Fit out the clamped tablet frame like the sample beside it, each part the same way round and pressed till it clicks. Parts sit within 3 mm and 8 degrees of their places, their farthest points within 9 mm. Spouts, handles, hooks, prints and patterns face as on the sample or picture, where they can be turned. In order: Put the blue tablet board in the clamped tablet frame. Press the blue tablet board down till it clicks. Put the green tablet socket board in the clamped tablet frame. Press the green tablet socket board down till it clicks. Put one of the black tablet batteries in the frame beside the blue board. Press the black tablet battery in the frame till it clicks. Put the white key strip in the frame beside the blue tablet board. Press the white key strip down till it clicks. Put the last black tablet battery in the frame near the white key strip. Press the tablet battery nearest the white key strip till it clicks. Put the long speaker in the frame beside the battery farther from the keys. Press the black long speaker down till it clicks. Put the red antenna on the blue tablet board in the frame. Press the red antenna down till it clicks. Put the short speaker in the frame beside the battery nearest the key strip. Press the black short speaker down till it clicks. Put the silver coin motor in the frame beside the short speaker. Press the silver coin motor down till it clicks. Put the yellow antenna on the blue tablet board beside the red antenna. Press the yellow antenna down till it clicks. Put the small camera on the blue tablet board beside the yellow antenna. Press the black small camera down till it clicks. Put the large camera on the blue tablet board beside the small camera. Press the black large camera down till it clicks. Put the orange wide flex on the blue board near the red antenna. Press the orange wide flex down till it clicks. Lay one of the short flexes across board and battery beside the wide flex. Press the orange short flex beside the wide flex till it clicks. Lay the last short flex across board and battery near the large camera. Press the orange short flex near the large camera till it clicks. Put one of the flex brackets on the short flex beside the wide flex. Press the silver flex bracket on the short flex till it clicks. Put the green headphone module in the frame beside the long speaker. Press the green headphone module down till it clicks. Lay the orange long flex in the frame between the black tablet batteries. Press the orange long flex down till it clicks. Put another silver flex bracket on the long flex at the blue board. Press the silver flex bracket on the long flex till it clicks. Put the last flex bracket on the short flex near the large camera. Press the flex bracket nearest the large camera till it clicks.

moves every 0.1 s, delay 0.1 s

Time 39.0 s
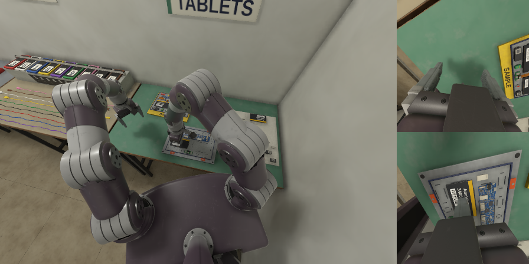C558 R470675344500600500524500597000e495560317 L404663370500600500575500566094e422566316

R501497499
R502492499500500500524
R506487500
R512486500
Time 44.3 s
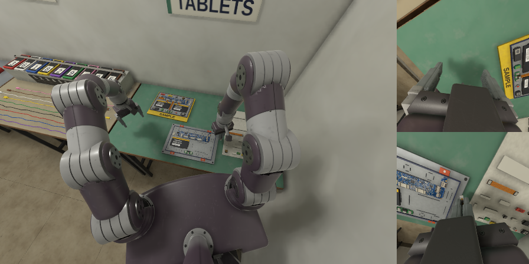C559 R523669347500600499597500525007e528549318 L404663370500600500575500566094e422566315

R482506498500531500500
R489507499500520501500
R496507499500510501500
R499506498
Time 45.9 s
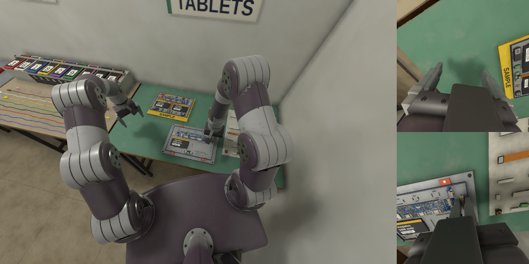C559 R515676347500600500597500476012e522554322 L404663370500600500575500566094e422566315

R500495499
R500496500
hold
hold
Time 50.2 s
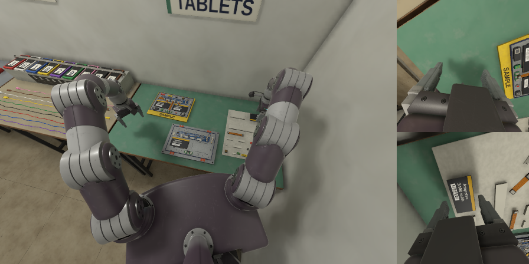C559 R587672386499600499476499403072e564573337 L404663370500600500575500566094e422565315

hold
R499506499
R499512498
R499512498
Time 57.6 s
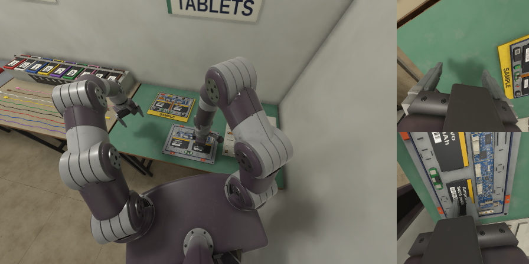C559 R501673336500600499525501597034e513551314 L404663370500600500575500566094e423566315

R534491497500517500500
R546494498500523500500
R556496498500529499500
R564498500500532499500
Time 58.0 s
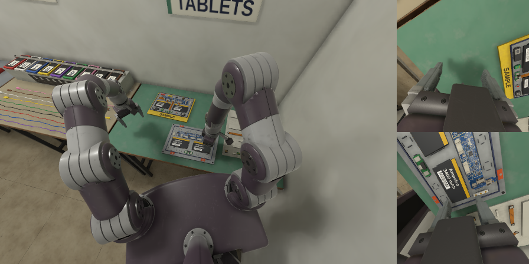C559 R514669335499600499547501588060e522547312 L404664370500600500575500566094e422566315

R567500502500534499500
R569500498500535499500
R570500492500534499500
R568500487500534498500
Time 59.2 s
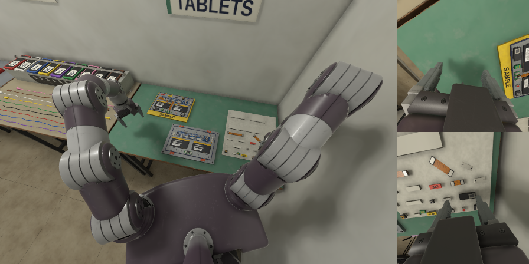C559 R585670328498600500598502479060e566550307 L404663370500600500575500566094e422566315

R502505499
hold
hold
hold
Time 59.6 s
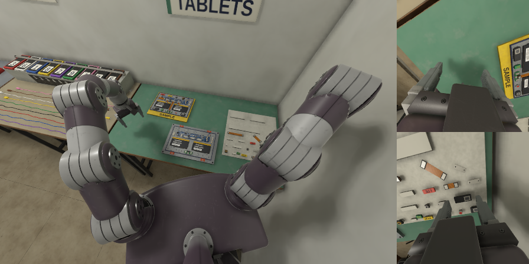C559 R587672328499600500597501475060e568552308 L404663370500600500575500566094e422566315

R500506500
R500512501500499500500
R500511501
R499506499500499500478
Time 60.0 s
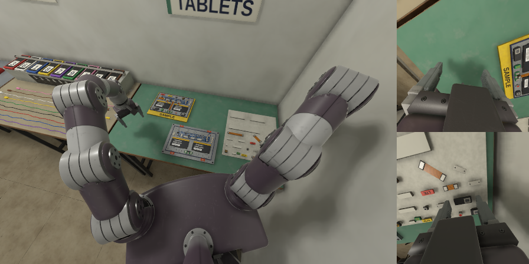C559 R587675329499600500597501476060e569554310 L404663370500600500575500566094e422566315

R499502499
hold
R499500499
R500499499
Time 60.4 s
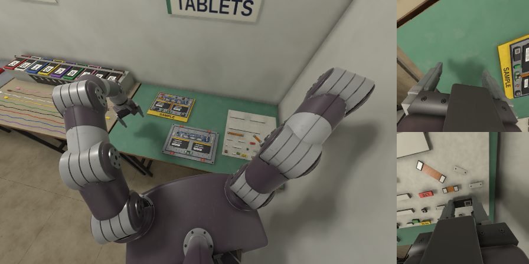C559 R587677329499600500597501477043e570555311 L404663370500600500575500566094e422566315

R500496499500500500492
R499491499
R496487499500498500500
R493485499500496500500
R487486499500491500500
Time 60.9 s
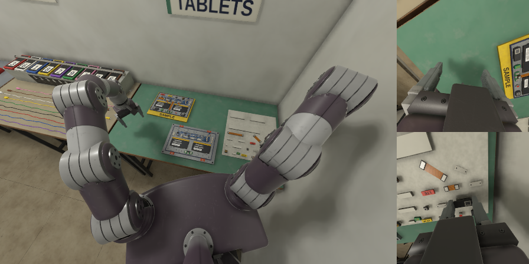C559 R586674329499600499598501478043e568553309 L404663370500600500575500566094e422566315

R480489500500486500500
R472493501500480500500
R465496501500476500500
R458498502501470501500
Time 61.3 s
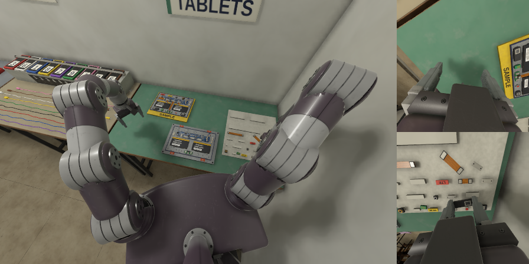C559 R579669329500600499600500497043e561549308 L404663370500600500575500566094e422566315

R451499503500466501500
R446499510500461501500
R443499516500458501500
R438499515500457501500
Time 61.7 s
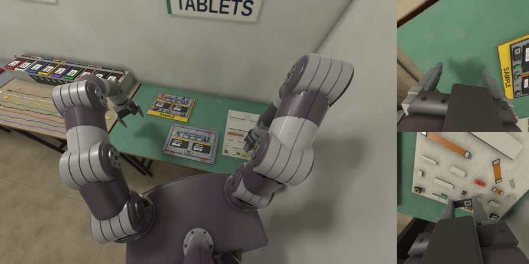C559 R559669332501600499590500544043e550547310 L404663370500600500575500566094e422566315

R434499510500457502500
R432499502500456502500
R433500495500456502500
R435500489500456502500
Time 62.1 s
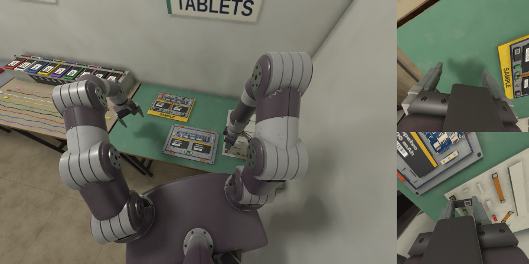C559 R533669336501600499546500589043e533547313 L404664370500600500575500566094e422566315

R438499486500456502500
R439499491500457502500
R438500497499457502500
R438500500499457501500
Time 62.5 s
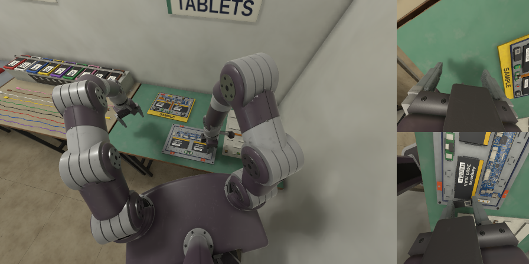C559 R507669332501600500483500599043e517547310 L404663370500600500575500566094e422566315

R438500501500457501500
R442500501500459502500
R447500501499462502500
R454500501499467501500
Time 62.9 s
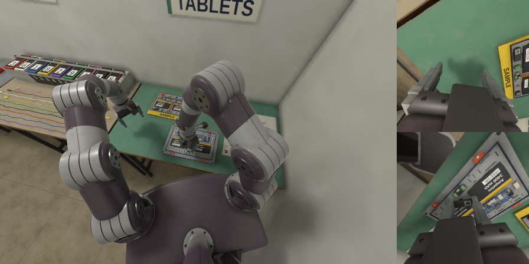C559 R482669333501600500429501571043e503551308 L404664370500600500575500566094e423566315

R461501501500472501500
R469502501500478501500
R476504500500483501500
R484506500500489501500
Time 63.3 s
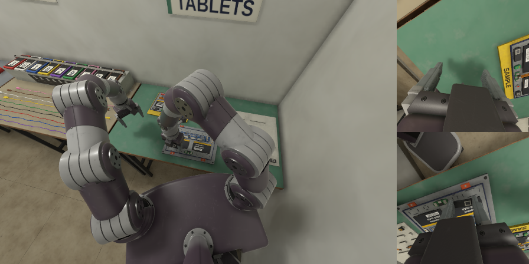C559 R465670333501600499407502536043e494556308 L404664370500600500575500566094e423566315

R491507500500493501500
R496507500
R499505500
hold
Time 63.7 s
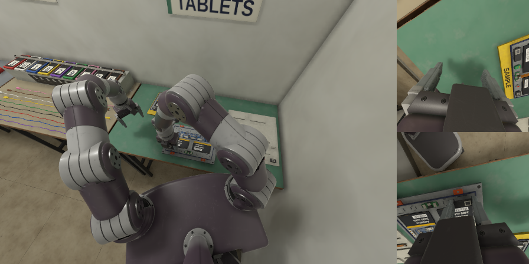C559 R460673334501600499403501524043e491559309 L404664370500600500575500566094e423566315

hold
hold
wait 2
R502500499
hold
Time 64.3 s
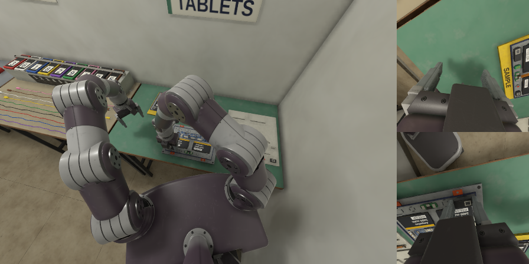C559 R460673334500600499403501524043e490560309 L404664370500600500575500566094e423566315

hold
hold
R501502499
R501506499
R501506499
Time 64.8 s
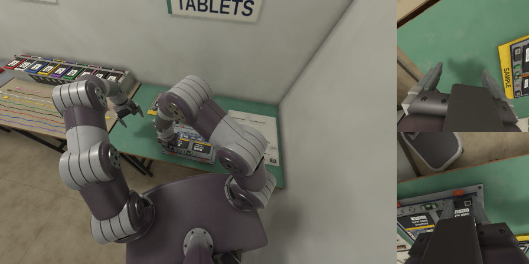C559 R460674334500600499403501524043e490560309 L404664370500600500575500566094e423566315

R501503499501500500510
R502501499501500500505
hold
R501496500
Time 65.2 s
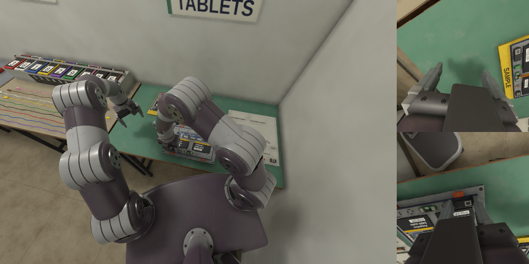C559 R460676334501600500403501524048e489561310 L404664370500600500575500566094e423566315

R501493500
R501494500
R501497500
hold
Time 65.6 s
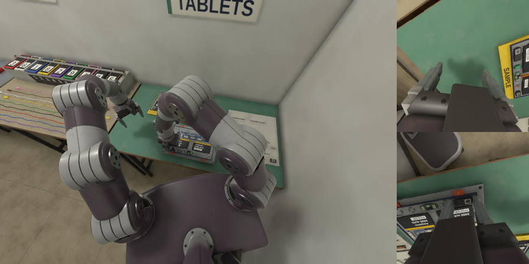C559 R460674334501600500403501524048e490560309 L404664370500600500575500566094e423566315

hold
R500499500500500500460
R500499499500500500460
R501499499500500500467
hold
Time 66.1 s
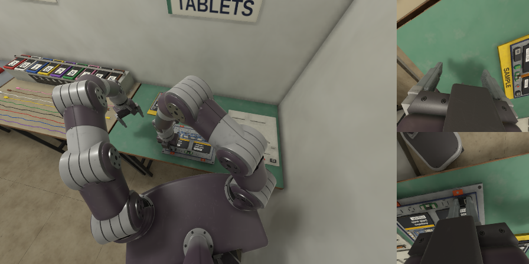C559 R460674334501600500403501524006e490560309 L404664370500600500575500566094e423566315

hold
R502503499
R502507499
R503510498
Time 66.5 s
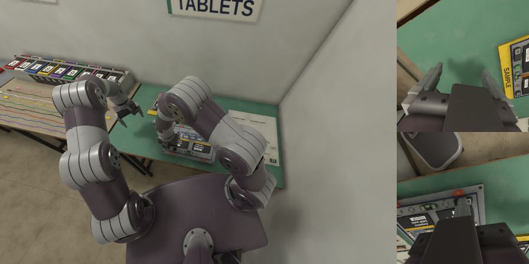C559 R460675334501600500403501524000e490560310 L404664370500600500575500566094e423566315

R503512498
R504513498
hold
hold
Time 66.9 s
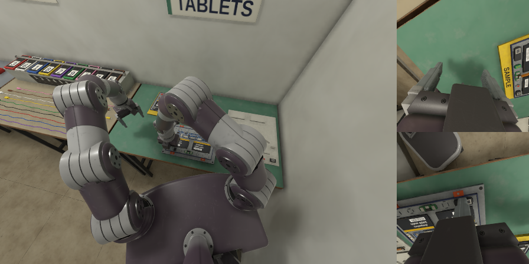C558 R460676335500600500403500524000e489561311 L404664370500600500575500566094e422566316

hold
R503507499
R502503499
R501497499
R501492500500500500527
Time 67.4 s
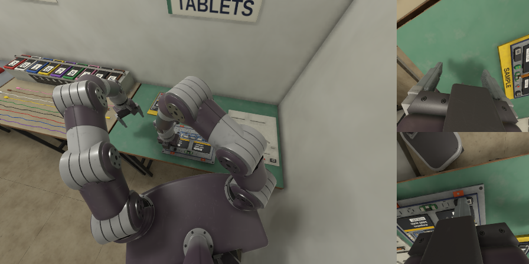C559 R460675334501600499403501524000e490561310 L404664370500600500575500566094e423566316

R504487500500502500500
R509487499500503500500
R516489500501506500500
R524491501500510500500
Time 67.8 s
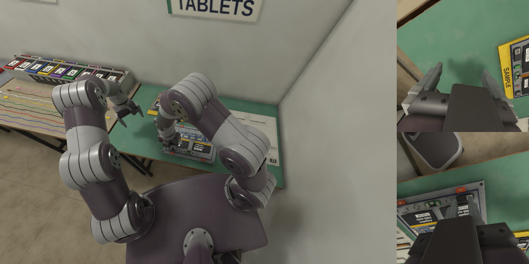C559 R463671334500600499404501527027e492558309 L404663370500600500575500566094e423566315

R534494503500513500500
R542497503500516500500
R551498503500520500500
R557499503500523500500
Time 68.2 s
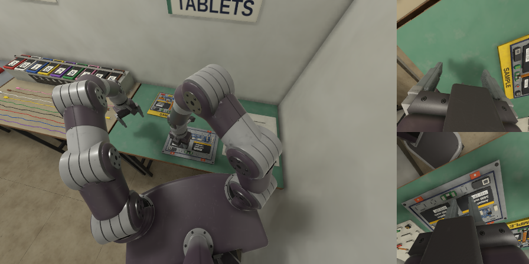C559 R478669335500600499412500547027e500553309 L404664370500600500575500566094e423566315

R561499504500524500500
R563500504500525499500
R564500505500525499500
R565500504500526499500
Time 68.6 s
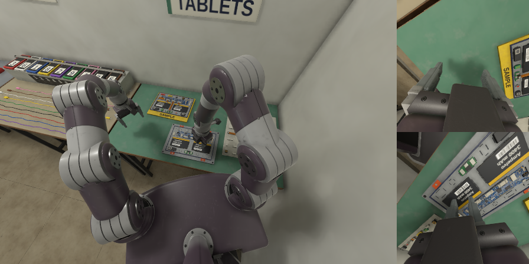C559 R503669337499600499434500575027e514549311 L404663370500600500575500566094e422566315

R564499504500526499500
R564499504500526498500
R564500504500525498500
R564500504500525498500
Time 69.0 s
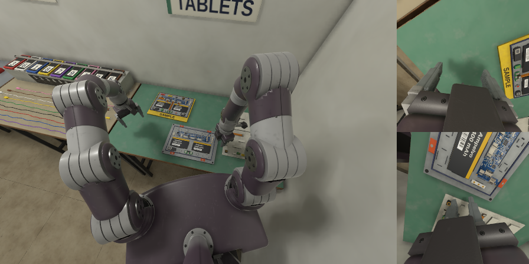C559 R529669339498600499466500594027e530548313 L404663370500600500575500566094e422566315

R564500504500525499500
R562500504500524499500
R555500503500521498500
R547500502500519498500
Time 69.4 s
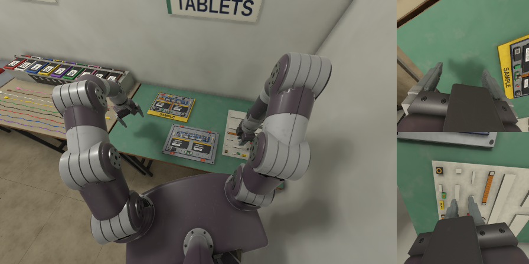C559 R554669341498600500501500600027e545548314 L404663370500600500575500566094e422566315

R538501502500515498500
R529502501500512499500
R520504501500508499500
R512505501500505499500
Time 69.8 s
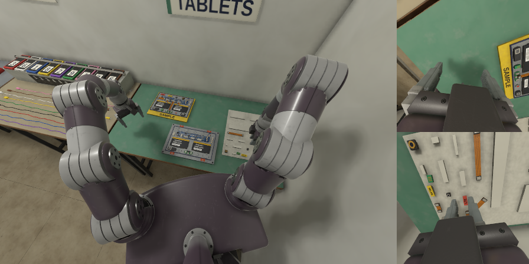C559 R569670342498600500521500598027e555551314 L404663370500600500575500566094e422566315

R506505500
R502504499
R500502499
hold
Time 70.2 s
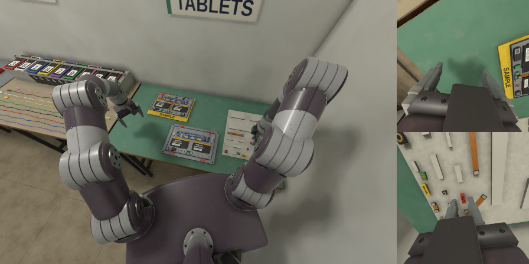C559 R571672342499600500524501597027e557553316 L404663370500600500575500566094e422566315

hold
hold
hold
R499499499
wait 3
R499507499
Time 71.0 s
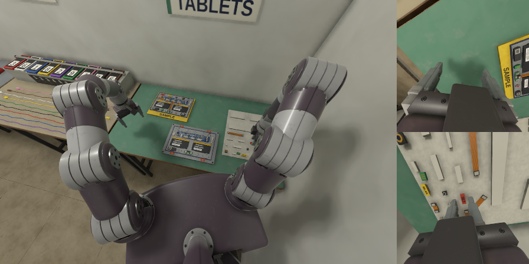C559 R571672342499600500524500597027e557553316 L404663370500600500575500566094e422566315

R499514499499500500500
R499512500
R499506500500500500480
R499502499
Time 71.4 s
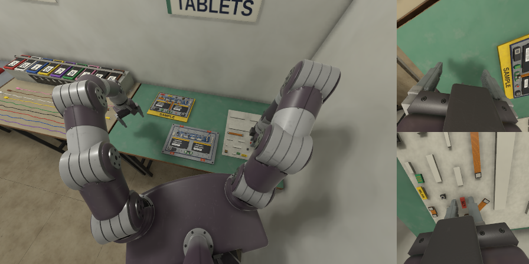C559 R571677342499600499524502597024e558556319 L404664370500600500575500566094e422566315

hold
R500500498
R500499498500500500496
R500496499
R499491499
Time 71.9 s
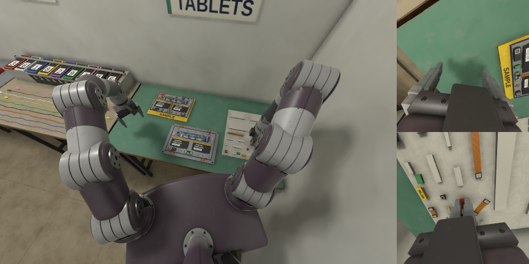C559 R571677342499600499524501597010e558556319 L404664370500600500575500566094e422566315

R497486500500503500500
R493484501500507500500
R485486503500513500500
R477489505500519500500
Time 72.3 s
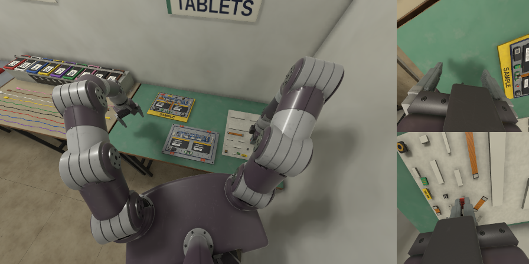C559 R569671342500600499531501595010e556553316 L404663370500600500575500566094e422566315

R468493506500526500500
R461496508500533500500
R453498510500540501500
R446499511501545501500
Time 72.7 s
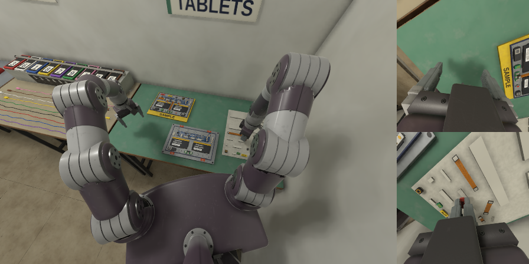C559 R554669346501600499567500574010e547550317 L404663370500600500575500566094e422566315

R442499512501549501500
R441499512501550501500
R440500513501551502500
R440500512501551502500
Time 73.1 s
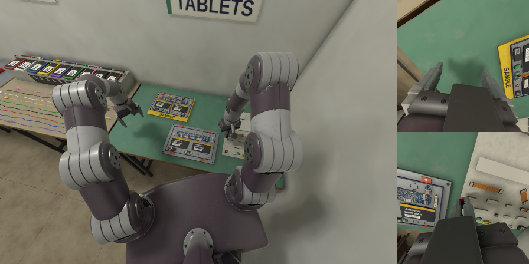C559 R531669351501600499599499512010e534550319 L404664370500600500575500566094e422566315

R440499512500551502500
R440500513500551502500
R440500513500551501500
R440500513501551501500
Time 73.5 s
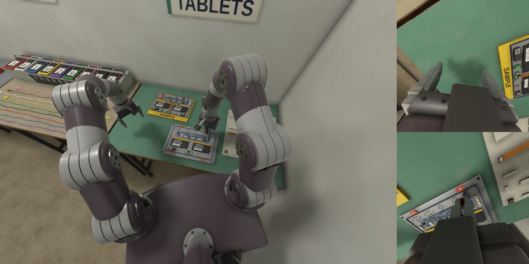C559 R506669357501600499581499442010e520554321 L404664370500600500575500566094e422566315

R441500512501550501500
R443500512501548501500
R450500511501543501500
R456501509501538501500
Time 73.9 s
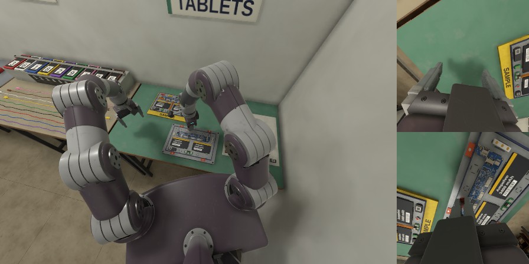C559 R482669362501600499523498403010e506559323 L404664370500600500575500566094e423566315

R465502507501531501500
R473504506500524501500
R482507504500516501500
R490508503501510501500
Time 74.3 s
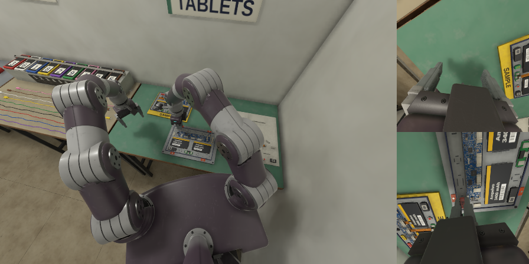C559 R468670366501600498482499402010e498566325 L404664370500600500575500566094e423566315

R496507500
R499505499
hold
hold
